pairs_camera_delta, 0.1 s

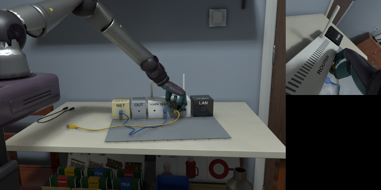R 142 63 1186, 1 96 27, 100 -3 4, 9, tips 13 34 124, 24 58 125, 5 58 124, -10 43 56, -22 42 51. Base. Camera 386, -3 -97 -23

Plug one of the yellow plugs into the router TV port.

position x=-2 y=-3 z=+9 rotation rx=+2.0 ry=-0.5 rz=+0.8 grip=-9 thumb thumb_x=+12 thumb_y=+34 thumb_z=-17 index index_x=-3 index_y=-15 index_z=-7 middle middle_x=+0 middle_y=-17 middle_z=-9 ring ring_x=+0 ring_y=+0 ring_z=+0 little little_x=+0 little_y=+0 little_z=+0 | base forward=+0 left=+0 turn_left=+0.0
